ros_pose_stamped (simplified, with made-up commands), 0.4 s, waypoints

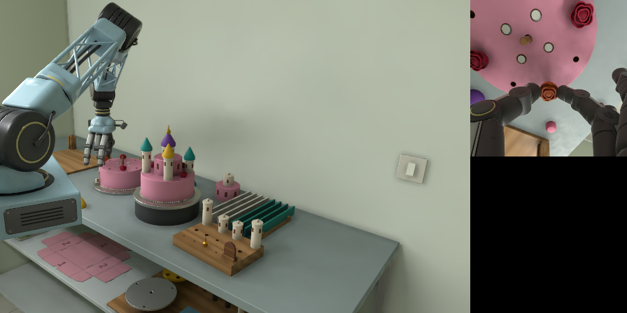R 453 652 138, 0 -3 -100, -69 -72 3, 21, tips 0 -23 175, 30 94 177, 0 21 177, -30 95 176. Base. Camera -15 -955 658, 56 77 -29, 82 -57 6
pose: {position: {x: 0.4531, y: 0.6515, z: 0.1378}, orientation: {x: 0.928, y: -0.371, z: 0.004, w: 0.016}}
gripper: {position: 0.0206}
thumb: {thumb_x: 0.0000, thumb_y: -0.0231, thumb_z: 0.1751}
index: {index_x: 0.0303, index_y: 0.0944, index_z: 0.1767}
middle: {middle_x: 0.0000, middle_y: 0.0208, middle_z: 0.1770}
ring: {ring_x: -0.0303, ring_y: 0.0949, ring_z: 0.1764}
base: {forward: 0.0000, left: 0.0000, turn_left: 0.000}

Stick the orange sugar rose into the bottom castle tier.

pose: {position: {x: 0.4527, y: 0.6521, z: 0.1335}, orientation: {x: 0.927, y: -0.375, z: 0.006, w: 0.021}}
gripper: {position: 0.0062}
thumb: {thumb_x: 0.0000, thumb_y: -0.0055, thumb_z: 0.1682}
index: {index_x: 0.0303, index_y: 0.0943, index_z: 0.1768}
middle: {middle_x: 0.0000, middle_y: -0.0052, middle_z: 0.1660}
ring: {ring_x: -0.0303, ring_y: 0.0951, ring_z: 0.1760}
